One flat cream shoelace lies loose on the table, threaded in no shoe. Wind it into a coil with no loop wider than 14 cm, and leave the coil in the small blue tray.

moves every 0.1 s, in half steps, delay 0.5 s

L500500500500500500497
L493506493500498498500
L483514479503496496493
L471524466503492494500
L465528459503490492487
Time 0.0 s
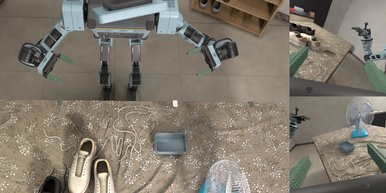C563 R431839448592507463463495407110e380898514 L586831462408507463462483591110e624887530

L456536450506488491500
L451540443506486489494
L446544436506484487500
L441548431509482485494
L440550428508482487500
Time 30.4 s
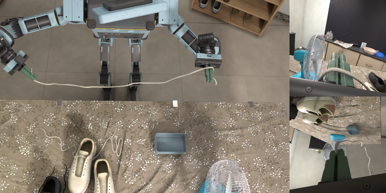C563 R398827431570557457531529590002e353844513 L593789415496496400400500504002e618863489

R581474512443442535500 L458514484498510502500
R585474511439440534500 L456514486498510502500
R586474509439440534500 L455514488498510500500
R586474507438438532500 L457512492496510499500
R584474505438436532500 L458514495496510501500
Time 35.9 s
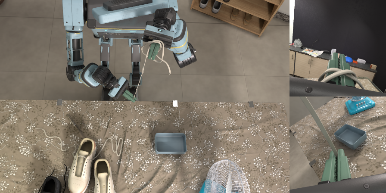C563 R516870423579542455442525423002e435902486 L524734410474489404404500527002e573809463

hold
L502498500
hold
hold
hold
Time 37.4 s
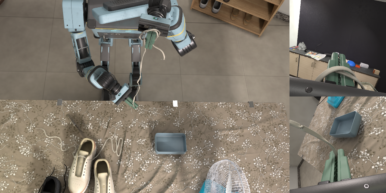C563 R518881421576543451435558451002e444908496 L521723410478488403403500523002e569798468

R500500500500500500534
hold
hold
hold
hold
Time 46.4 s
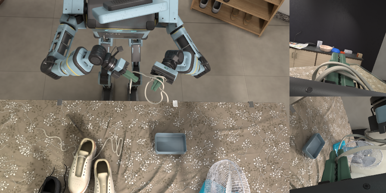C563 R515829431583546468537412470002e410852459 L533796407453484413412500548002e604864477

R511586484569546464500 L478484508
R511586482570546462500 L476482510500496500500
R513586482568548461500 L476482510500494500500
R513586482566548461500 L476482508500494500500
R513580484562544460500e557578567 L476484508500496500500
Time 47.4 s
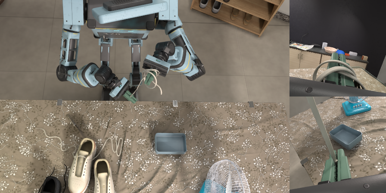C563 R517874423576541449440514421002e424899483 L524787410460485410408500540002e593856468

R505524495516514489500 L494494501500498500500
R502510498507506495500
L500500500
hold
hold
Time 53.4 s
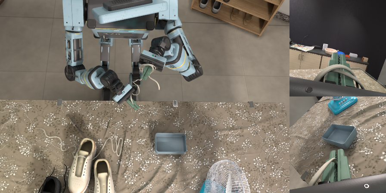C563 R519873416569543442433508426002e429896480 L522787416461483410408500540002e592856467

R504412487456462543500 L511516518498504500500
R506412489463460534500 L509516516500504502500
R509412494469458527500 L507516516500504502500
R511412496470456523500 L505516515498504500500
R511410496470456521500 L505516515498504500500
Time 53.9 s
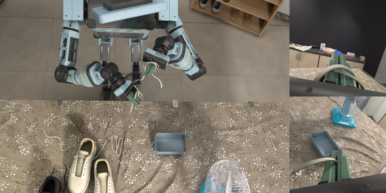C563 R519850412567544440471442424002e422870463 L525791421458482411410500543002e598860472

R511412494472456519500 L508516514
R513412494473456517500e532432491 L505516515498504502500
R517412497471456515500 L500518514498504502500
R525418496475460516500 L491518515500506502500
R540426495483466515500 L471518513500506500500
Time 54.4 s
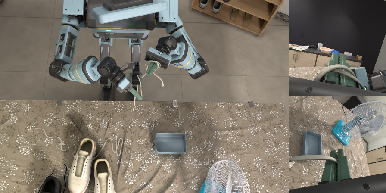C563 R521826410576546454515419444002e422847456 L527795426455481413411500546002e602865476

R556440496491472515500 L454522510500508500500
R566454504498478514500 L440524504500508500500
R567464512501484514500 L436520493500508500500e457514480
R547480535500492510500 L454514472e470506487
R518492560499498504500 L483506448e489502494
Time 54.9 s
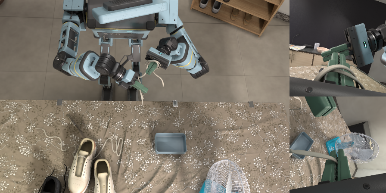C563 R528804408583550474544414474002e434826456 L525800429451479415413500550002e603870479

R473504562 L518502442
R440508552 L548498448
R427514548 L565492455500498500500
R425522548 L569488457500496500500
R428540538511508496500 L560486462500496500500e541478519
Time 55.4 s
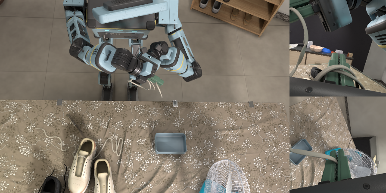C563 R541795414580558484555419481002e451811462 L513804426447479418416500554002e594873475

R438556528522520492500e430570494 L546486470500496500500e534478514
R455572514533534486500 L528488479500496500500e516482503
R471582505542544479500 L515490486502496498500e503488494
R480586498547548474500 L506488491502496498500e495488491
R482588497548548472500 L501488494
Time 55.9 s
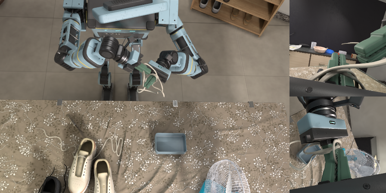C563 R524800429581557483553418478002e429824456 L528802412449479417415500553002e605869480

R484586497548546472500 L499490496502498498500
R485588495548546470500 L499490496502496498500
R487586494548546468500 L498490498
R491586492548544468500 L494490499502496500500
R500586488550542470500 L489488502
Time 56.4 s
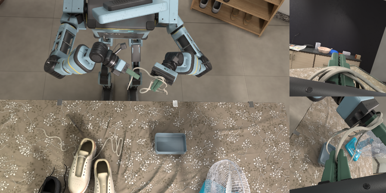C563 R516821431583549472520428434002e415846457 L533799408451481415413500550002e607866480

R505588485550540470500 L483488505500496500500
R509588483550538472500 L479490506500496500500
R511588482550538472500 L474490508500496500500
R513588482548540470500 L474490510500496500500
R513588482548540470500 L474490510500496500500
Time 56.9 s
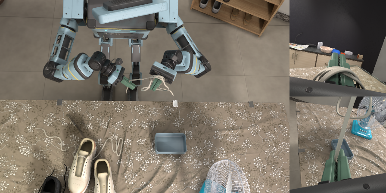C563 R513845429581542458471465411002e411870465 L531796408454482413412500547002e604863477

R513582484546538470500 L476490508500496500500
R513578484542534471500 L477490506500496500500
R511570486535530474500 L479492506
R508558489530526477500 L483492505500498500500
R508548491526522482500 L487494504500498500500
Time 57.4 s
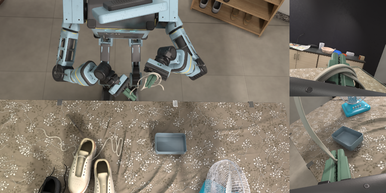C563 R516869424575542449438517423002e419892477 L525793410457482412410500544002e597862472

R505538493519518485500 L489494502500498500500
R503522496512510492500 L494498501
R500508498505504497500 L496500501
hold
L500500500
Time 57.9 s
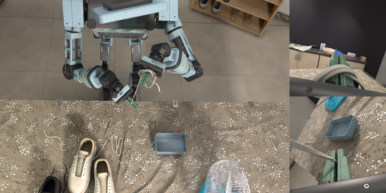C563 R519886421570542443430553452002e428905490 L520791411459482410409500542002e592860468

hold
hold
hold
hold
hold
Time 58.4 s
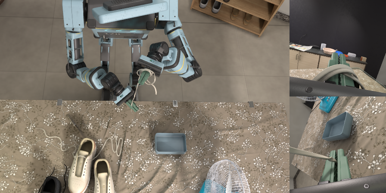C563 R519889420569543442430558459002e430907493 L519791411460482410409500541002e591860467

hold
hold
hold
hold
hold
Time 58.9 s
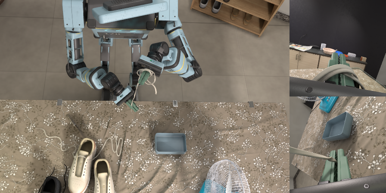C563 R519889420569542442430558459002e430907493 L519791411460482410409500541002e591860467

hold
hold
hold
hold
hold
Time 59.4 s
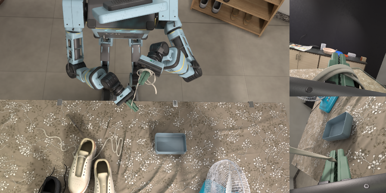C563 R519889420569542442430558459002e430907493 L519791411460482410409500541002e591860467

hold
hold
R500500500500500500540
R500500500500500500540
R500500500500500500540
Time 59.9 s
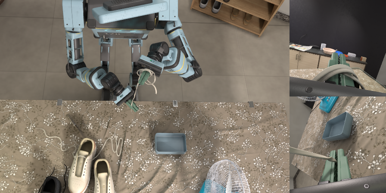C563 R519889420569543442430558459002e430907493 L519791411460482410409500541002e591860467

R500500500500500500540
R500500500500500500540
R500500500500500500526
hold
hold
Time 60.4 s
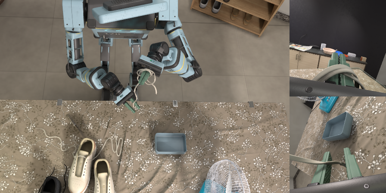C563 R519889420569543442430558459039e430907493 L519791411460482410409500541002e591860467

hold
hold
hold
hold
hold
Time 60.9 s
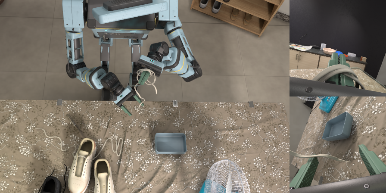C563 R519889420569543442430558459079e430907493 L519791411460482410409500541002e591860467

hold
hold
hold
hold
hold
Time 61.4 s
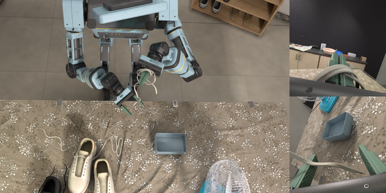C563 R519889420569543442430558459079e430907493 L519791411460482410409500541002e591860467

hold
hold
hold
hold
hold
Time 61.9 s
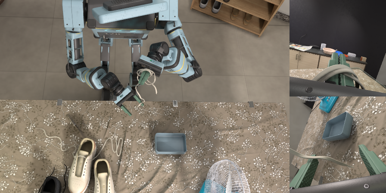C563 R519889420569543442430558459079e430907493 L519791411460482410409500541002e591860467

hold
hold
hold
hold
hold
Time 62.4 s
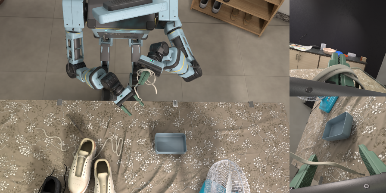C563 R519889420569543442430558459079e430907493 L519791411460482410409500541002e591860467

hold
hold
hold
hold
hold
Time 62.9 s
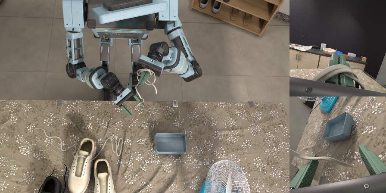C563 R519889420569543442430558459079e430907493 L519791411460482410409500541002e591860467

hold
hold
hold
hold
hold
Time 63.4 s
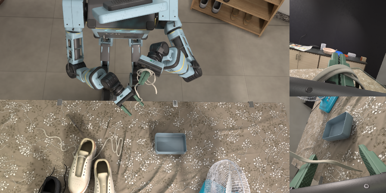C563 R519889420569543442430558459079e430907493 L519791411460482410409500541002e591860467

hold
hold
hold
hold
hold
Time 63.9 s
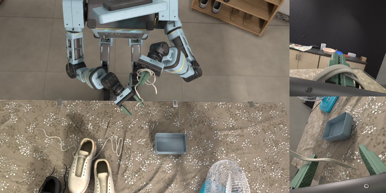C563 R519889420569543442430558459079e430907493 L519791411460482410409500541002e591860467

hold
hold
hold
hold
hold
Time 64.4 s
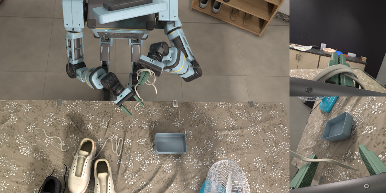C563 R519889420569543442430558459079e430907493 L519791411460482410409500541002e591860467

hold
hold
hold
hold
hold
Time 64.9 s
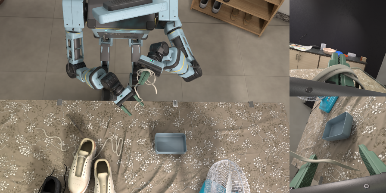C563 R519889420569543442430558459079e430907493 L519791411460482410409500541002e591860467

hold
hold
hold
hold
hold
hold
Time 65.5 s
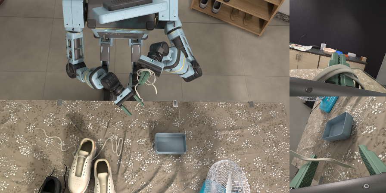C563 R519889420569543442430558459079e430907493 L519791411460482410409500541002e591860467

hold
hold
hold
hold
hold
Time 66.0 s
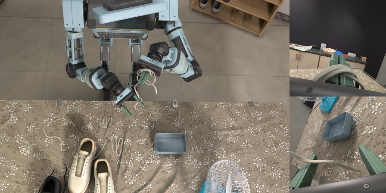C563 R519889420569543442430558459079e430907493 L519791411460482410409500541002e591860467

R504496499
R509492497500500500460
R506492499500500500460
R502496500500500500460
R500500500500500500460
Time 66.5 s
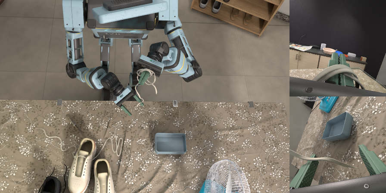C563 R519889420569543442430558459079e430907493 L519791411460482410409500541002e591860467

R500500500500500500460
R502500500500500500490
R502500500500500500492
R500500500500500500495
hold
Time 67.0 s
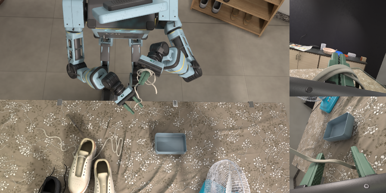C563 R520888420569543442430558459036e432906492 L519791411460482410409500541002e591860467

hold
hold
hold
hold
hold
